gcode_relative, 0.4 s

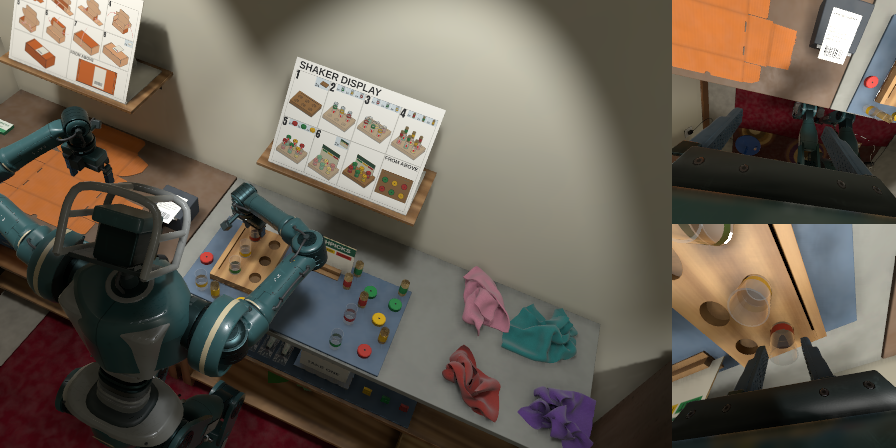R 542 -39 92, 25 -5 -97, 20 98 1, 46. L 332 361 302, 0 0 -100, 0 -100 0, 110. Base. Camera -507 -572 1566, 62 16 -77, 39 -91 12

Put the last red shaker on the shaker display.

T1 G91 G1 X-4.4 Y-15.3 Z44.2 A0.1 B1.4 C-6.6 S46.3
